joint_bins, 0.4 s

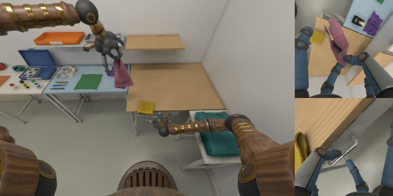R joints 46 56 -136 107 -10 -70 -75, 592 -108 725, 71 2 -70, -70 -2 -71, 25, tips 0 -22 179, 146 0 158, 0 22 179, -145 0 159. L joints 53 109 -88 108 -85 68 128, 744 203 1263, 36 -12 -93, 35 94 1, 0, tips 0 11 176, 116 0 177, 1 -9 175, -115 0 177. Torso joints 421. Base. Head 0 52. Camera 112 1 1658, 61 0 -79, 0 -100 0

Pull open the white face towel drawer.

126 127 130 122 128 132 128 31 128 128 128 128 128 128 128 128 128 128 128 128 128 128 128 128 128 128 128 1 128 128 128 128 128 128 128 128 128 128 128 128 128 128 128 128 128 128
